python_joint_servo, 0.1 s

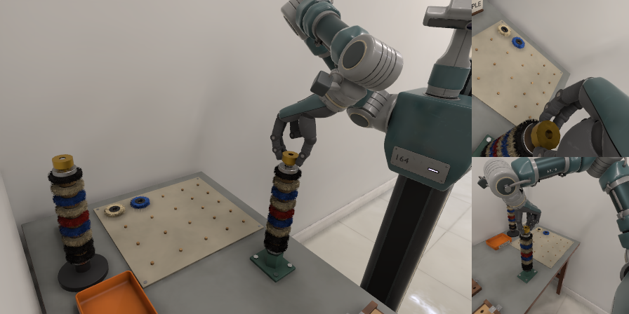R joints 138 20 -122 101 -67 106 -33, 475 -105 288, 0 0 -100, 8 -100 0, 25, tips 15 25 124, 24 66 125, 5 65 125, -10 43 56, -22 42 51. Torso joints 588. Base. Camera 922 235 535, -60 -68 -43, -77 64 8
arm.servo_j([2.404, 0.357, -2.130, 1.761, -1.177, 1.845, -0.577])
arm.gripper.move(0.025)
arm.move_thumb(0.015, 0.025, 0.124)
arm.move_index(0.024, 0.066, 0.125)
arm.move_middle(0.005, 0.065, 0.125)
arm.move_ring(-0.010, 0.043, 0.056)
arm.move_little(-0.022, 0.042, 0.051)
torso.move(0.588)
base.move(0.000, 0.000, 0.000)

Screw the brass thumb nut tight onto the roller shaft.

arm.servo_j([2.379, 0.277, -2.222, 1.577, -0.935, 1.922, -0.276])
arm.gripper.move(0.011)
arm.move_thumb(0.019, 0.042, 0.120)
arm.move_index(0.023, 0.056, 0.123)
arm.move_middle(0.006, 0.059, 0.123)
arm.move_little(-0.021, 0.042, 0.051)
